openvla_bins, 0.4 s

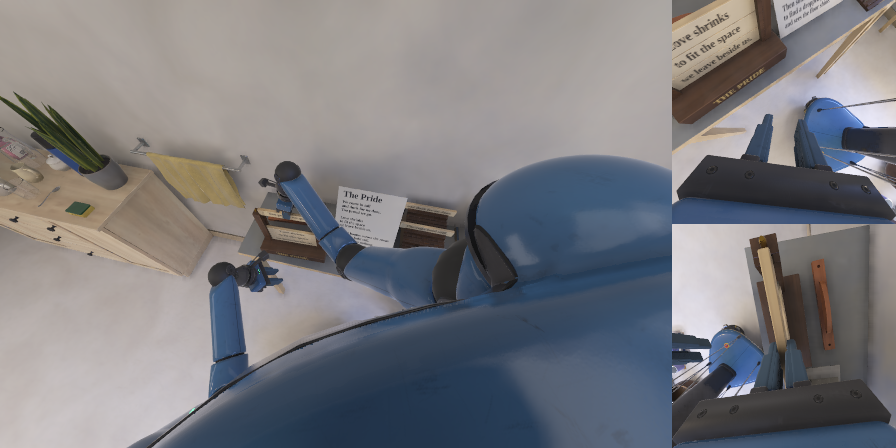R -184 -37 848, -19 49 85, 19 -83 52, 11. L -223 196 836, 46 22 86, 50 73 -46, 32. Base. Camera 963, 0 -53 -85

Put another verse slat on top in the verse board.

128 156 173 128 128 128 0 128 128 128 128 128 128 87 128 128 128
